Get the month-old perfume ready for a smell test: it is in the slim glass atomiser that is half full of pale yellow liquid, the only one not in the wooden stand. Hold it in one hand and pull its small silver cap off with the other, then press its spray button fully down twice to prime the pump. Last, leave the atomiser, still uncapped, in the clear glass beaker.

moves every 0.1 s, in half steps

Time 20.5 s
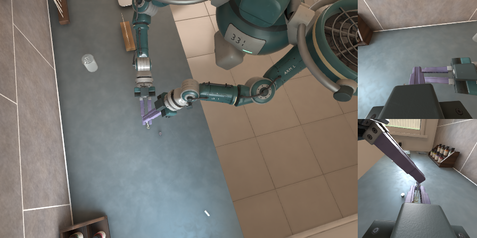C571 R482712314509534406400500491013e479662417 L480702316435574482474500596000e574656328

L500488500
hold
L500510500
L502522501
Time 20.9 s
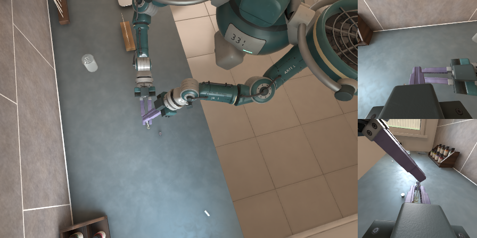C571 R482712314509534406400500491013e479662417 L480702316436574482474500596000e574655328

L504530501
L508532502
L508530502
hold
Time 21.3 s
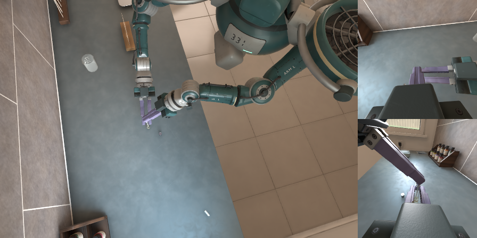C571 R481713314509535407400501491013e479662417 L479703316434573482474500597000e575657329

hold
hold
hold
L508510502
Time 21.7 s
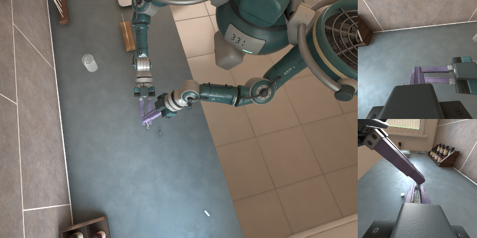C571 R481713314509534407400500491013e479662417 L479703316434572482474500597000e575657328

L508490500
L520458493e511478474
R499498502 L533432484e529470454
R495488505 L552418474e548474442
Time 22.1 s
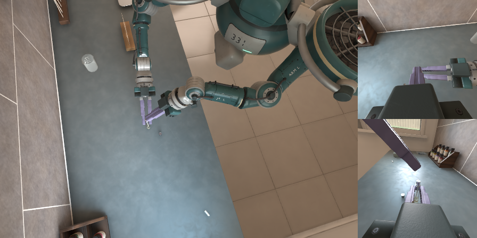C571 R482712314509534406400500491013e479662417 L484694314435574482474500596000e577653324

R486476515500502500500 L568426470
R461464537500510500500 L563442473
R439458560500516500500 L542462482
R424454577500518500500 L520480493
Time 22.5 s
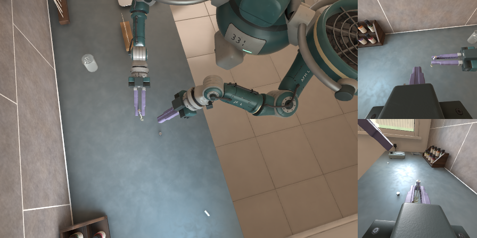C571 R473704323501534406400500498013e478657425 L495683310435574482474500596000e587651315

R421450579500518500500
R422450577500518500500
R421452579498518499500 L500500500
R421458579498518499500
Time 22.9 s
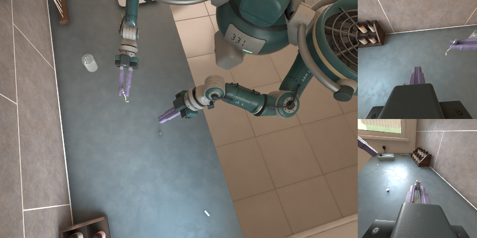C571 R457694339490534407401500511013e476642436 L495683309435574482474500596000e588650314

R419466580500520500500
R414476585500520500500
R412488584500520500500
R413496587500520500500
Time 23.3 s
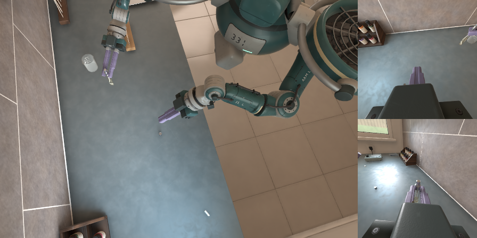C571 R440690356478535409403500524013e476628439 L495683309435574482474500597000e588650314

R413502587500520500500
R413504589500520500500
R413504589500520500500
R414504585500520500500
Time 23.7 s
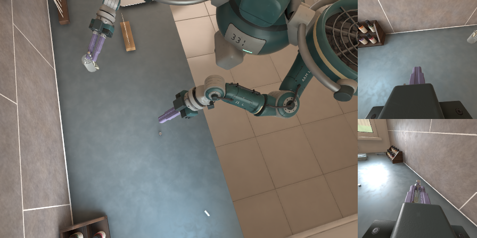C571 R423690374466534412407500536013e477626439 L495683309435574482474500596000e588650314

R418504582499518502500
R438504564499514502500
R458502543500512500500
R476502521
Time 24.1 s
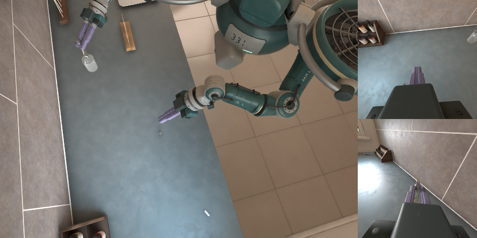C571 R412690386458534416410500544013e477631440 L495683309436574482474500596000e588650314

hold
hold
hold
hold
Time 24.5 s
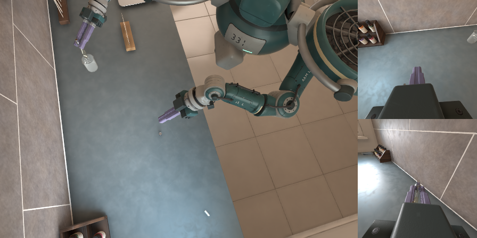C571 R412691387458534416411500545013e477631440 L495683309436574482474500596000e588650314

R500512500 L500500500500500500540
R500528500
R500546500
R501558498
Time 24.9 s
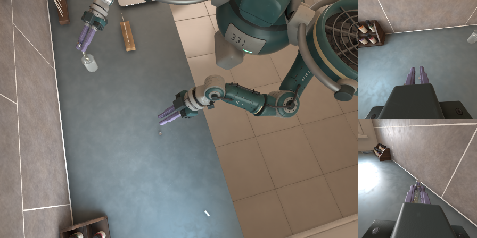C571 R412697387458534416411500545013e477637439 L495683309436574482474500596016e588650314

R501566498
R498564499
R498552501
R500538500
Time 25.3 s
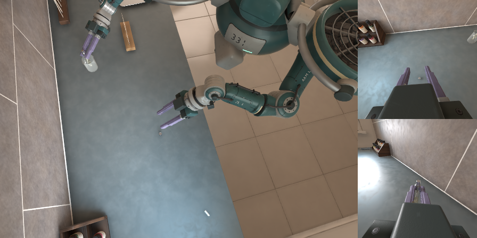C571 R412709386458534416411500545013e479651436 L495683309436574482474500596040e588650314

R500526500
R500518500
hold
R500504500
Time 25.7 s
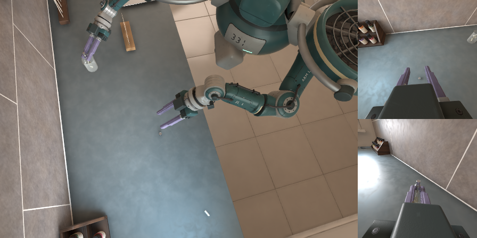C571 R412711386458534416411500545013e480655434 L495683309436574482474500596040e588650314

hold
hold
R500504500502500501520
hold
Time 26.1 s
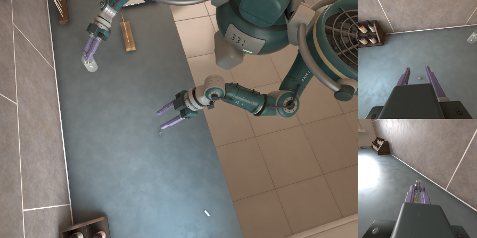C571 R412711386458534416411500545013e480656434 L495683309436574482474500596040e588650314

hold
hold
hold
hold
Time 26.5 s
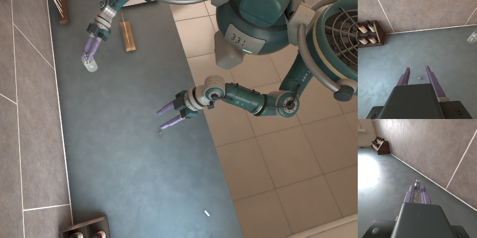C571 R412712386458535416411500545020e480656434 L495683309436574482474500596040e588650314

hold
L500500500
R499496502
R505490512
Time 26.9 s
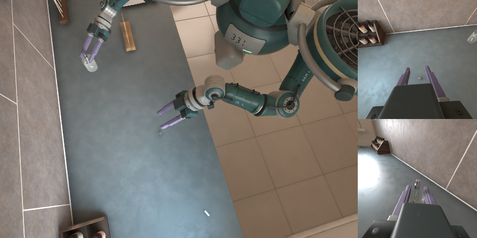C571 R412711386458535416411500545033e480656434 L495683309436574482474500596040e588650314

R510480523
R517466538
R520450542
R520432541
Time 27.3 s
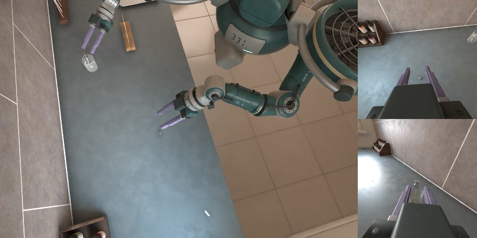C571 R415704394458535416411500545033e479645440 L495683309436574482474500596040e588650314

R518422534
R514432526
R510452517
R504476507
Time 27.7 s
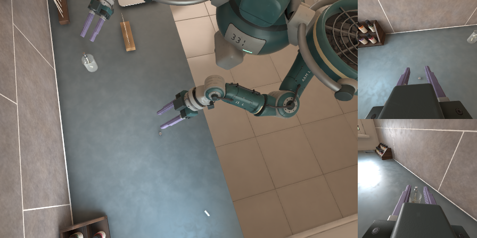C571 R418692399458535416411500545033e476628439 L495683309435574482474500596040e588650314

hold
hold
hold
hold
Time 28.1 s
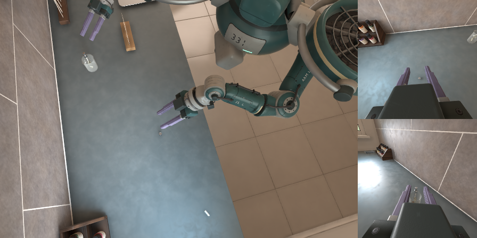C571 R418691399458535416411500545033e476627439 L495683309436574482474500596040e588650314

hold
hold
hold
hold
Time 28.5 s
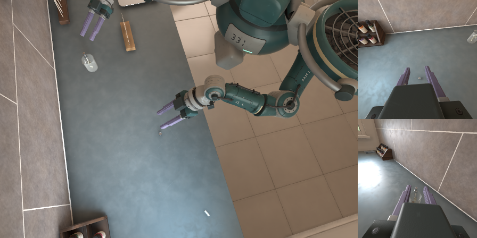C571 R418691399458534416411500545033e476627439 L495683309436574482474500596040e588650314

hold
hold
hold
hold
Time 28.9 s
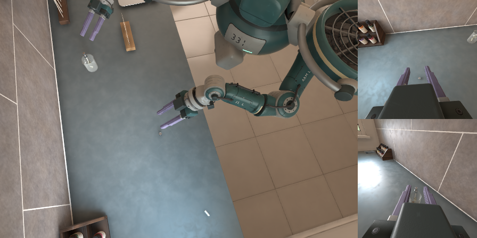C571 R418691399458534416411500545033e476627439 L495683309436574482474500596040e588650314

done
